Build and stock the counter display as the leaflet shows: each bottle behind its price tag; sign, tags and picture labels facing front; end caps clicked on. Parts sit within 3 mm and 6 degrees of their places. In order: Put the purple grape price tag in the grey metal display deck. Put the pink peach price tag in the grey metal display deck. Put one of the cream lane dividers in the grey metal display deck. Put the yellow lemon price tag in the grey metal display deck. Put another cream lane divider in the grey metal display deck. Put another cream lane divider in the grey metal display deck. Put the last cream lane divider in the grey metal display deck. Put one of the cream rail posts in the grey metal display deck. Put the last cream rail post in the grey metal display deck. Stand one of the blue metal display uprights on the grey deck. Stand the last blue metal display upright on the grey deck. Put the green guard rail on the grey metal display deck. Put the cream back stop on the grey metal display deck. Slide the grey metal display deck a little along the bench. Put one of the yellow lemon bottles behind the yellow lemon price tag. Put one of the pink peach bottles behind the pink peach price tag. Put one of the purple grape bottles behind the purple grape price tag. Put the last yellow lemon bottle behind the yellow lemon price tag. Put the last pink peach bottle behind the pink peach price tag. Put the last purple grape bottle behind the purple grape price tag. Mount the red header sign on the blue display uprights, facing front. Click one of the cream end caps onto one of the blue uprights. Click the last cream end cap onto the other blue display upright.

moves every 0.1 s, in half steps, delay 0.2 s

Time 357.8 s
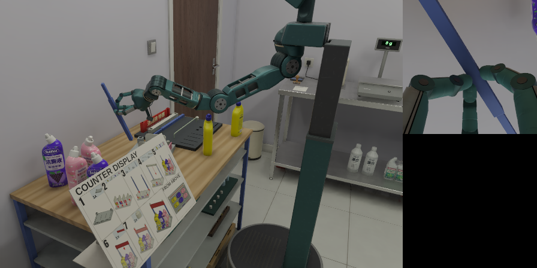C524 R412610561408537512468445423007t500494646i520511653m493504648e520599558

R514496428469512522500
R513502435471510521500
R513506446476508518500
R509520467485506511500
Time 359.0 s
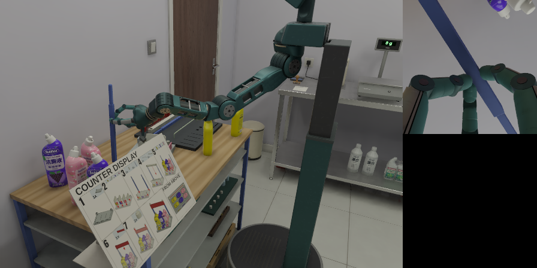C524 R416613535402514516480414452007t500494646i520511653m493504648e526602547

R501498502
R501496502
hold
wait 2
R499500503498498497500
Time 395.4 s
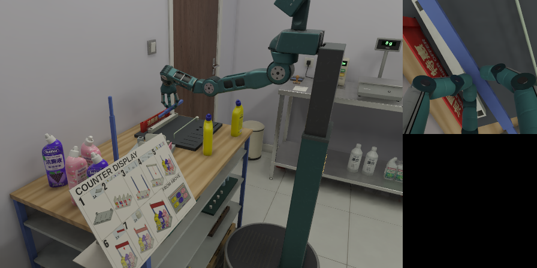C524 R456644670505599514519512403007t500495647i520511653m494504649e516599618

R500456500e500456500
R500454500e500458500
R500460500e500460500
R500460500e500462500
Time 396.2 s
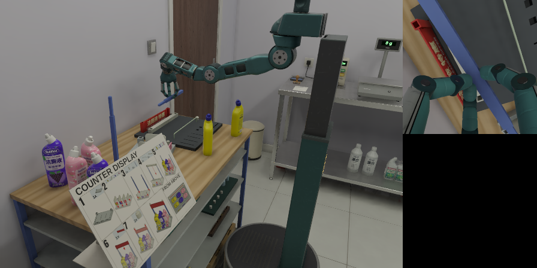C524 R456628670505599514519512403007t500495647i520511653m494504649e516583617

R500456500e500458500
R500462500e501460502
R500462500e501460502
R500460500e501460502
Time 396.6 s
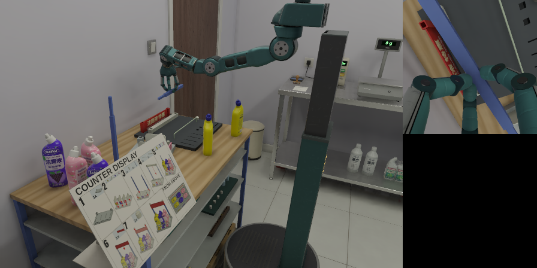C524 R456619670505599514519512403007t500495647i520511653m494504649e516574617

R500460500e501462502
R502460499e501464502
R502462499e503462501
R500460500e501458502
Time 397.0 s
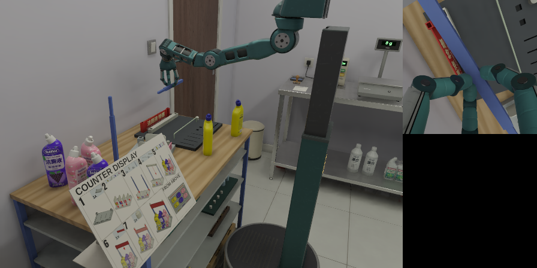C524 R456611670505599514519512403007t500495647i520511653m494504649e516565617

R500464500e501460502
R500472500e503464501
R500482500e503474501
hold
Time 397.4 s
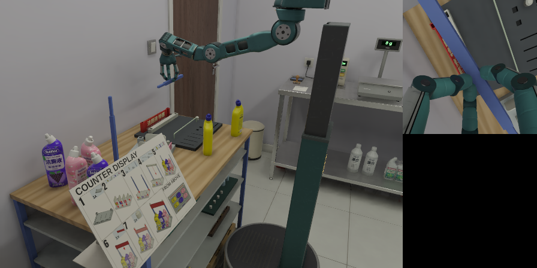C524 R456603670505599514519512403007t500495647i520511653m494504649e516558617

hold
hold
hold
R497498490497504506500
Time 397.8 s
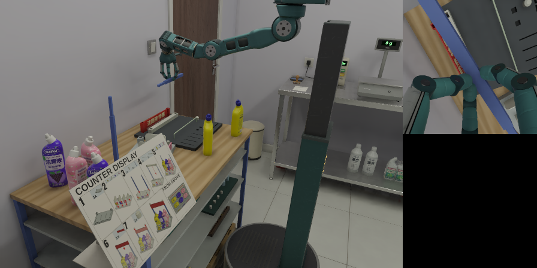C524 R456602670505599514519512403007t500495647i520511653m494504649e516554617

R492500482493510511500
R489504472489514518500
R485504465490518522500
R482508460487522526500
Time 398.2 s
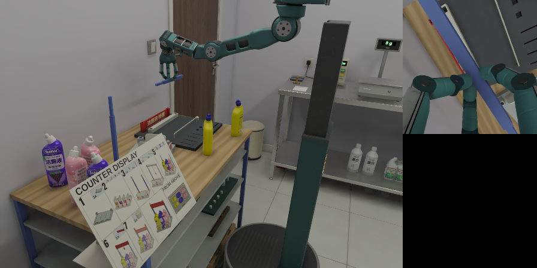C524 R455602668500599510514510402007t500495647i520511653m494504649e517556617

R481506458485524527500
R480506456484524528500
R481506455484522528500
R481506455484522528500
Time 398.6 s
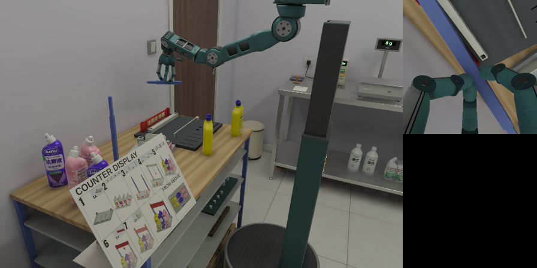C524 R451604659483598502497502400007t500495647i520511653m494504649e519562615

R481506455484522528500
R481508455485522527500
R482508457485522527500
R483508454484522528500
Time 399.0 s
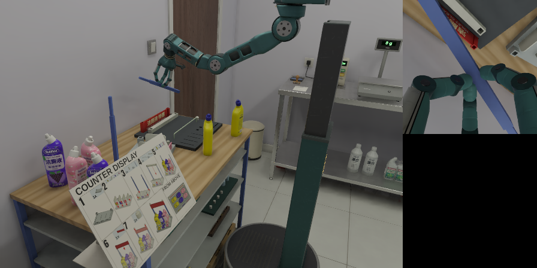C524 R446605650463593496482489402007t500495647i520511653m494504649e522570611

R483506454485520530500
R483508454485520530500
R484508456485520530500
R484506456482520529500
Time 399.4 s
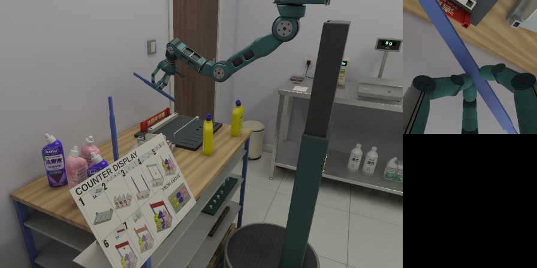C524 R441607641444582494472474408007t500495647i520511653m494504649e526578607

R484506456482520529500
R483508454483520530500
R485508453485520530500
R486508455485520530500
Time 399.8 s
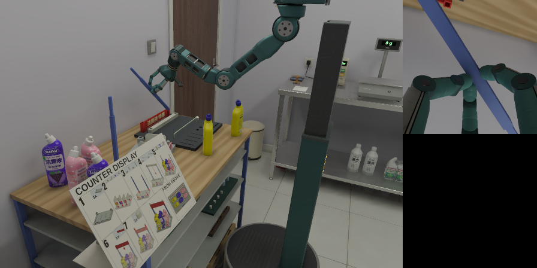C524 R437608632427568495466457416007t500495647i520511653m494504649e531585602

R486506455483520530500
R486508455483520530500
R486508455482520529500
R487510457482518529500
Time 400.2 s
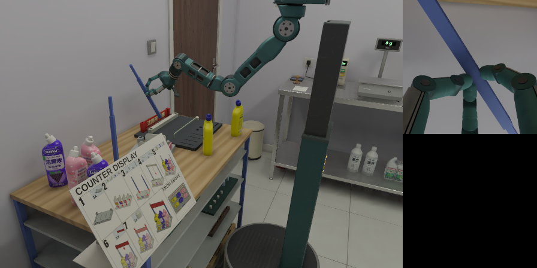C524 R434609622414550500466441427007t500495647i520511653m494504649e537592596

R487510457483518530500
R486512455483518530500
R488514454482518529500
R488518459483518526500
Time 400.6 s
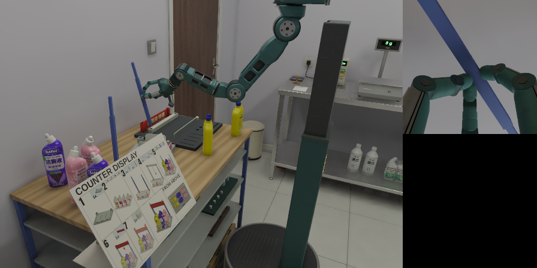C524 R430611613405531507471426440007t500495647i520511653m494504649e542596591

R491524464483514523500
R494532478490508515500
R500536491495504507500
R500524500
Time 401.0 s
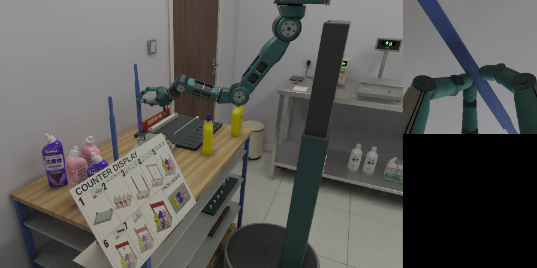C524 R428615605402515515479415452007t500495647i520511653m494504649e546599586

hold
R500500500
hold
hold
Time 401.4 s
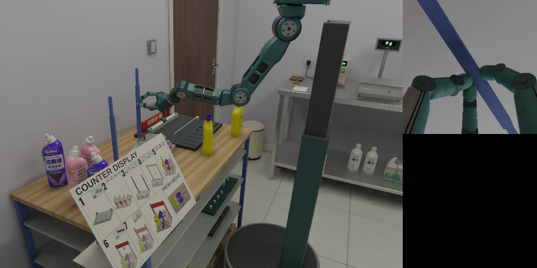C524 R428619605402514516480414453007t500495647i520511653m494504649e547599585

R500500500498498497500
R499502503495494496500
R500504504495492496500
R500504504495494496500
R501502502496496498500
hold
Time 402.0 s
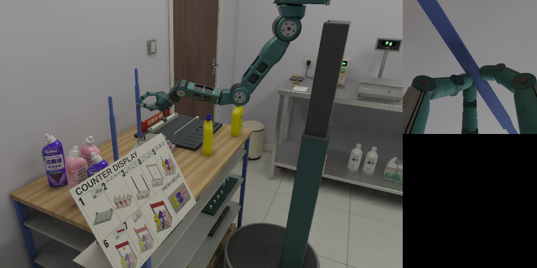C524 R428620605402516513480413454007t500495647i520511653m494504649e546599586

hold
hold
R500502500500502500500
R500504500
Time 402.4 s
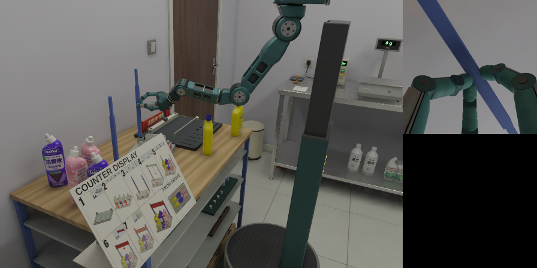C524 R428620605402518511479413455007t500495647i520511653m494504649e546599587

R500506500500502500500
R502506499
R502504499
R500502500
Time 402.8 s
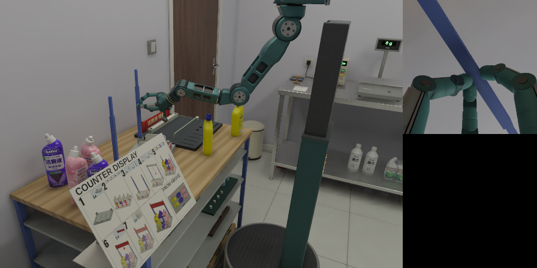C524 R428621605402518512479413455007t500495647i520511653m494504649e546599586

hold
R498500501
R500500500
R501500497
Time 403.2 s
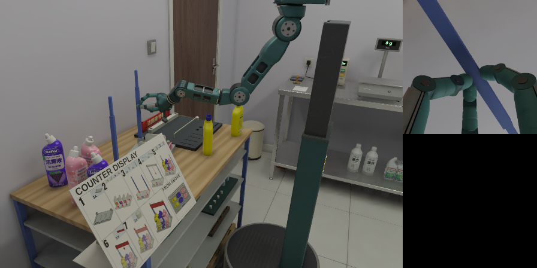C524 R428622605402518512479413455007t500495647i520511653m494504649e546599586

hold
R502500499
R503502501
R501502502
R501502502
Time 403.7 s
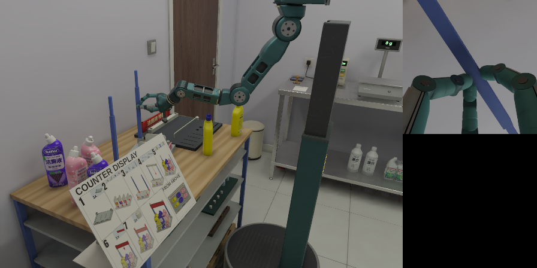C524 R428622605402518512479413455007t500495647i520511653m494504649e546599586

R498506501
R500510500
R500510500
R502506499
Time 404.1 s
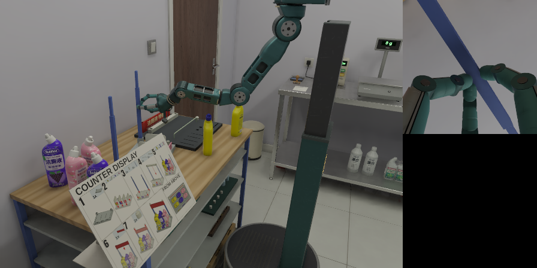C524 R428623605402518512479413455007t500495647i520511653m494504649e546599586

hold
R500500500
R500500500
hold
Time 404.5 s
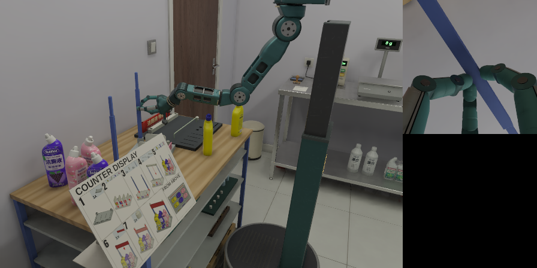C524 R428624605402518512479413455007t500495647i520511653m494504649e546599586

R500508500
R500526500
R500538500
R500540500
R500530500
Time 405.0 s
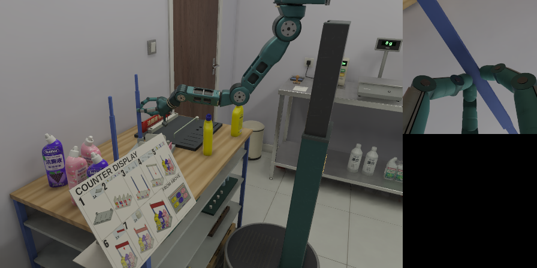C524 R428627605402518512479413455007t500495647i520511653m494504649e546599586

hold
R502504499
hold
hold
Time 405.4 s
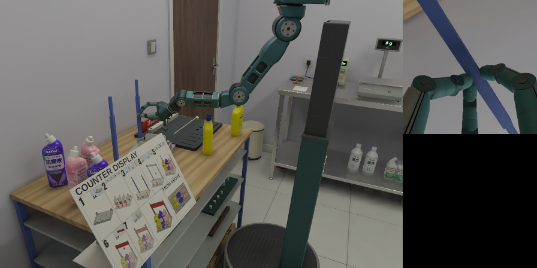C524 R427633605402518512479413455007t500495647i520511653m494504649e546599586

Rt500515489i463479473m525485477
Rt500502498i477487487m511494491
Rt500485504i496497497m491505501
Rt500480505i503502499m484510503
Rt500478505m481511503
Rt500485503i504502500m483510503
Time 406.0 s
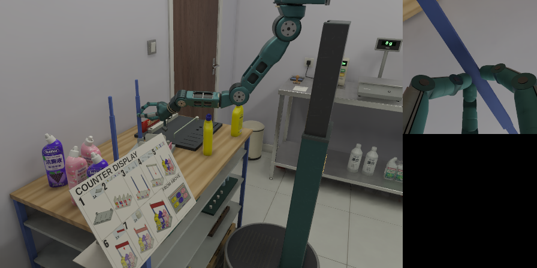C524 R428633605402518512479413455010t500492647i520512653m493504649e546599586

Rt500496501m494503501
Rt500501500i501500500m500500501
Rt500503500m503498500
hold
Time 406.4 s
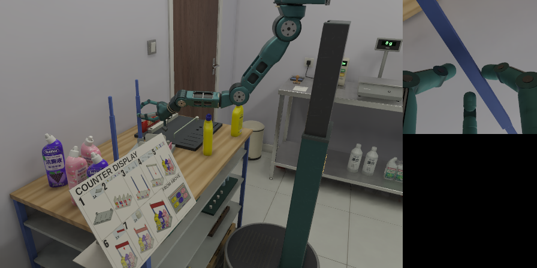C524 R428633605402518512479413455041t500470653i523513652m474515652e546599586

hold
hold
R512496500t500506500i496498501m505497500
R533492497
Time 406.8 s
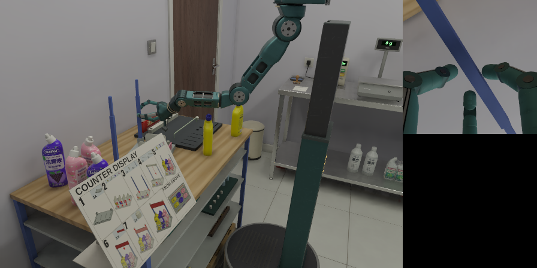C524 R428633605402518512479413455037t500473653i523513652m476514653e546599586

R545492498497504499500t500506500i496498500
R540494502489512497500t500502500
R531498510482520497500t500509496i489494495m510494495
R524504518476526498500t500502500i498499500m502499500
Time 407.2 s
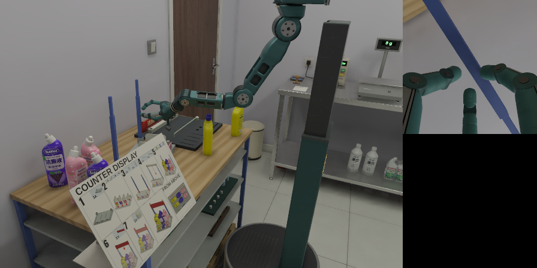C524 R432632605402518512478413456029t500478653i521512653m480511653e551602586

R521506520472528500500t500506498i492496497m508496497
R518504524472530500500t500513494i485491491m515491491
R520506523471530498500t500498501i502501501m498501501
R518506524472530500500
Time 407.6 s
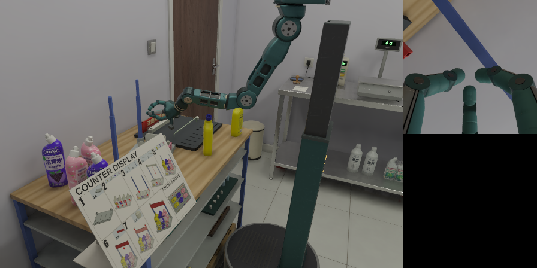C524 R438632608405522524472408472016t500484651i515508651m486508651e554603585

R517506522474530499500
R517506522474530499500
R517504522472530500500m498501501
R518506524472530500500t500499500
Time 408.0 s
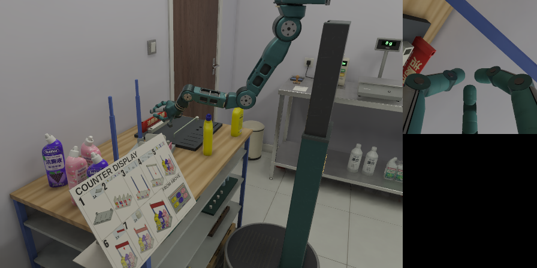C524 R443633613412528538468405497015t500484652i514508651m487508651e553603586

R518506524474530499500
R518506524474530499500
R518506524474530499500
R517506525474532499500
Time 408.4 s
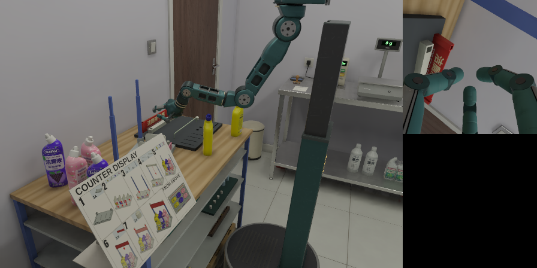C524 R447635618422537550470407522021t500482652i516509652m484509652e552602587

R517506525474532499500
R518506524474530499500
R518506524474530499500
R517504525474530499500
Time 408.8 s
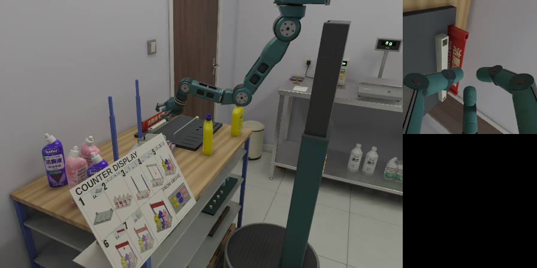C524 R451637624436549559478415548021t500481652i516509652m484509652e549601589

R518506524474532499500
R519506526474532499500
R518504527474530499500
R518504527474530499500
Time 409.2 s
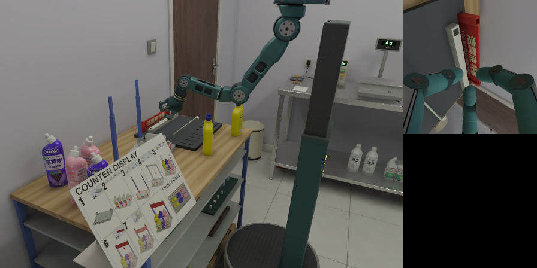C524 R456638629450561561490426566021t500481652i516509652m484509652e547599592

R519506526473532497500
R519506526474532499500
R519504526474532499500
R519504526474530499500
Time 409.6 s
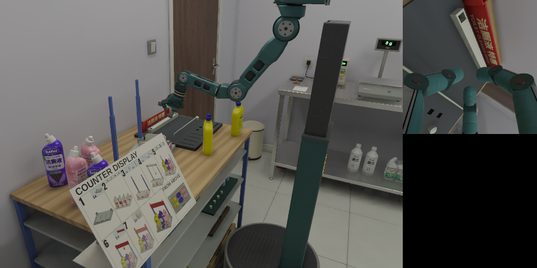C524 R460640634464573558506440579021t500481652i516509652m484509652e545597596

R519504526474530499500
R520506528474532499500
R520504528476532498500
R520504528476532498500
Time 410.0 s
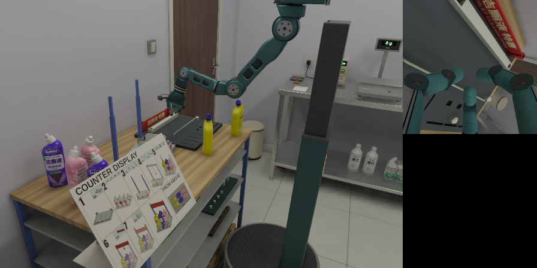C524 R464641638475582551522453585021t500481652i516509652m484509652e543595601

R521506525474530499500
R520504528474530499500
R522504527474532499500
R522506527474532499500
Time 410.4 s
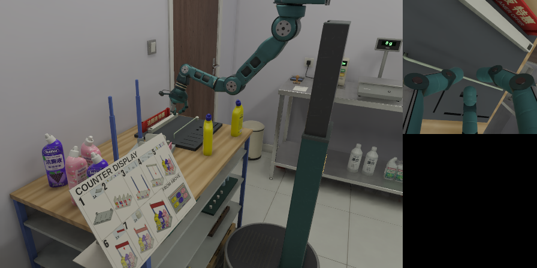C524 R469642644488592538543470585021t500481652i516509652m484509652e542593607

R520506528474532499500
R520506528476532498500
R522504527476530498500
R522504527477530499500
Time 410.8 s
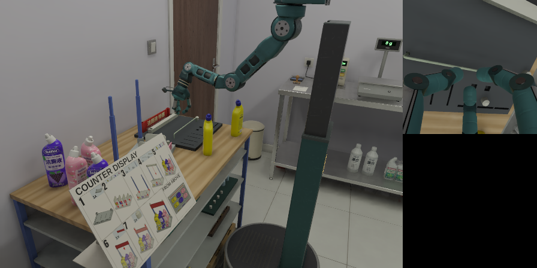C524 R473643648495597525560483579021t500481652i516509652m484509652e542590614

R520504523479528500500
R515504519483522498500
R511502512488514500500
hold
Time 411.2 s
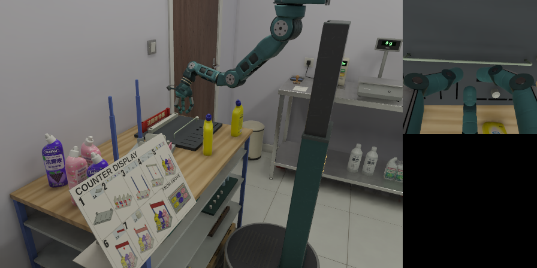C524 R478645654499600507577496564021t500481652i516509652m484509652e544588620

R500500500498502501500
R500500500
R500500500
R500506500
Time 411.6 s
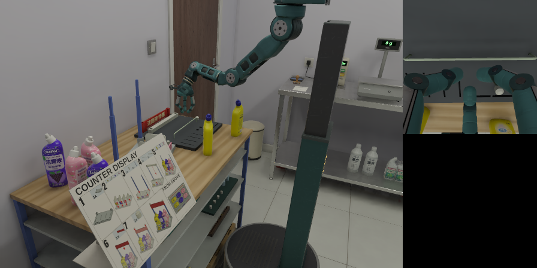C524 R479645655500600501581500559021t500481652i516509652m484509652e544587622

R500518500e500518500
R500534500e500536500
R502546499e500546500
R500548500e500542500
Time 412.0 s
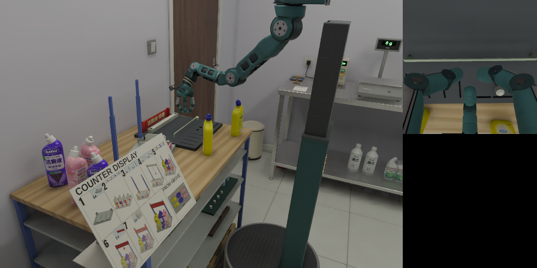C524 R479646655500600501581500559021t500481652i516509652m484509652e544588622

R500544500e500540500
R500530500e498538501
hold
hold
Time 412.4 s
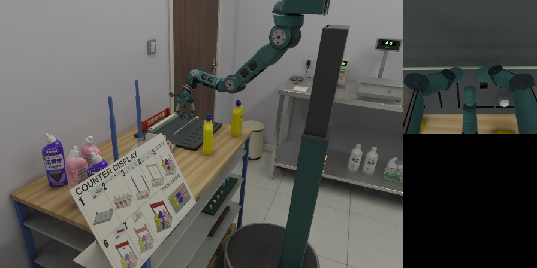C524 R480656655500600501581500559021t500481652i516509652m484509652e544597622

hold
hold
hold
R501518502499500498500
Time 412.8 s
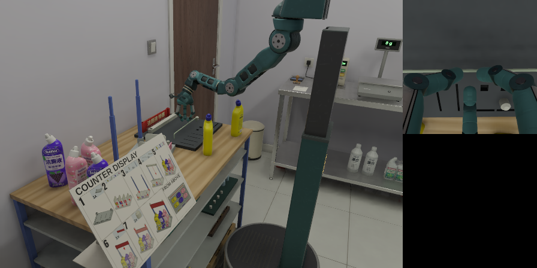C524 R480657655500600501581500559021t500481652i516509652m484509652e544599622

R501536502
R501542502
R501534502500498500500
R501520502
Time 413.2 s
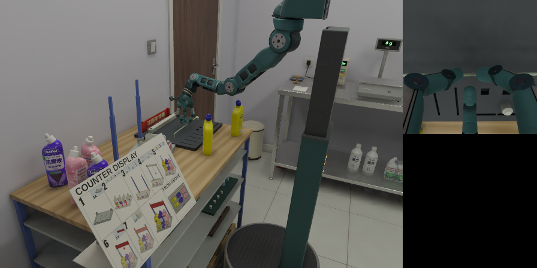C524 R480662655501600500581499559021t500481652i516509652m484509652e544599623

hold
hold
Rt500503500i499499500m502499500
Rt500505500i497498500m504498500
Rt500505500
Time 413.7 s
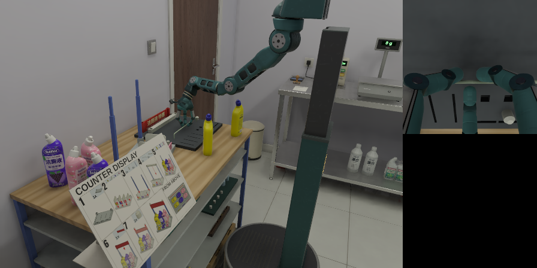C524 R480666655501600500580499559021t500481652i516509652m484509652e543598623

Rt500505500i497498500m504498500
Rt500505500i496498500m504498500
Rt500505500m504498500
Rt500505500i496498500m504497500
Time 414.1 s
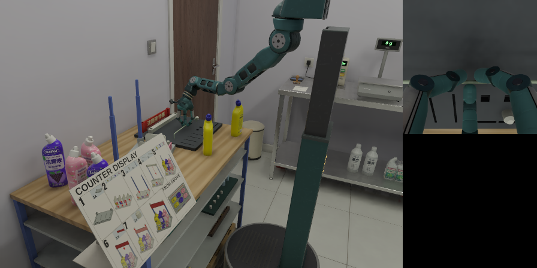C524 R480666655501600500580499559011t500487652i513508652m488507652e543598623

Rt500505500i496498501m500500499
Rt500506499i496498500m500500499
Rt500505499i496497500
Rt500502499
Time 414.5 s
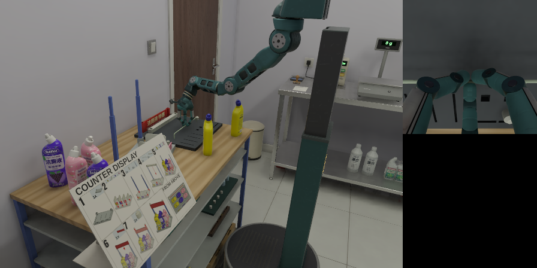C524 R480665655501600500580499559005t500491653i509505653m489507653e543598623

Rt500509495i490494494m512493494
Rt500517490i480489486m521488487
Rt500522485i474485478m527484480
Rt500518489i480488484m521488485
Rt500515492i484491489m514492491
